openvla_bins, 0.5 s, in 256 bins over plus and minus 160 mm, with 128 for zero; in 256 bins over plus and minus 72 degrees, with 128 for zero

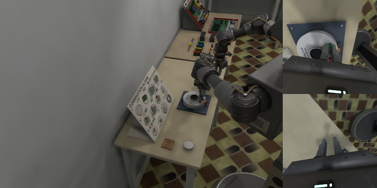R 550 -151 1828, 9 76 65, 60 48 -64, 22. L 415 4 1734, 9 75 65, 78 35 -51, 11. Base. Camera 1227, -9 -76 -65

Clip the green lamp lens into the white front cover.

128 128 128 128 128 128 50 128 126 126 128 128 128 0 128 128 128
